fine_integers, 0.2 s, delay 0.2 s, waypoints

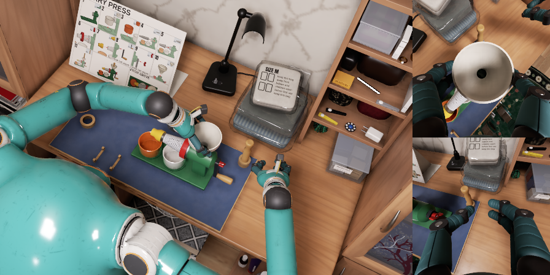R 487 -393 215, 74 28 -61, 35 -94 0, 24, tips 0 -21 146, 12 20 146, -12 20 147. L 460 -180 241, 37 -43 -82, -75 -66 0, 94, tips 0 60 145, 12 -52 147, -12 -50 147. Base. Camera -270 -451 1442, 51 18 -84, 45 -89 8
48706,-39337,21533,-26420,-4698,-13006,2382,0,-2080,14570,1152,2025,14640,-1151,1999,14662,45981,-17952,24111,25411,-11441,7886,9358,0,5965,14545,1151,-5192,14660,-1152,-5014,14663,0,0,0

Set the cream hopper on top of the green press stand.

48710,-39359,21540,-26417,-4698,-13009,2390,0,-2077,14575,1152,2019,14633,-1151,2041,14683,45959,-17934,24158,25419,-11450,7871,10138,0,6455,14514,1152,-5638,14652,-1152,-5462,14663,-1,46,0
